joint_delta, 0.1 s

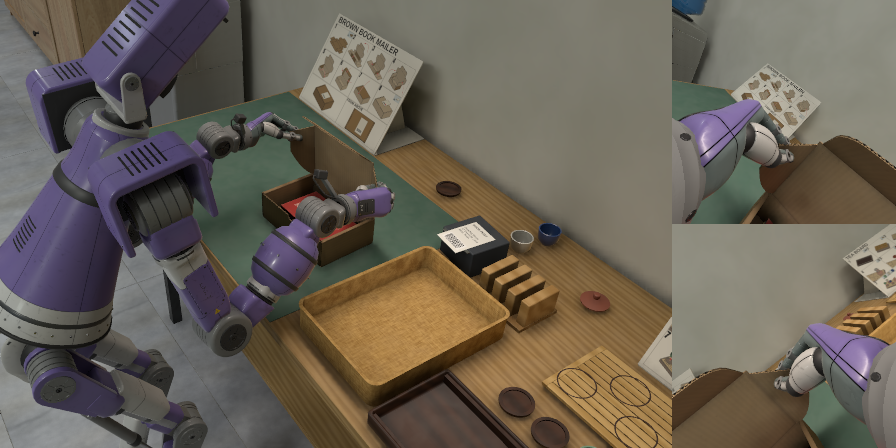R joints 36 9 -4 119 9 -49 75, 596 -138 995, 66 67 -34, 73 -67 11, 0, tips 14 35 124, 21 49 125, 4 50 125, -13 52 121. L joints 29 0 -3 127 -9 -52 80, 568 160 993, 79 -51 -34, -57 -81 -11, 0, tips 15 -38 125, 21 -52 126, 4 -52 124, -12 -52 122. Torso joints 421. Base. Camera -261 -1156 1894, 47 64 -60, 82 -57 4

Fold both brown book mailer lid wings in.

R492439458531306439594500t502516495i499493497m500498499r500500500 L500439444506307446586500t502480493i500507496m500501500r501502499 B500500500
